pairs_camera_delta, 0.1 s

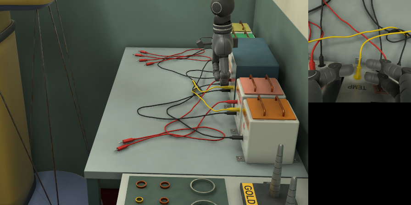R 232 -70 1524, 6 90 43, 1 -43 90, 21, tips 0 -23 159, 15 21 160, -15 21 160. Base. Camera 682, 0 -90 -43

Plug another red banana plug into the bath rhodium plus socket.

position x=-49 y=-15 z=-13 rotation rx=+0.1 ry=+1.3 rz=+0.7 grip=-1 thumb thumb_x=+0 thumb_y=+0 thumb_z=+0 index index_x=+0 index_y=-1 index_z=+0 middle middle_x=+0 middle_y=+0 middle_z=+0 | base forward=+0 left=+0 turn_left=+0.0
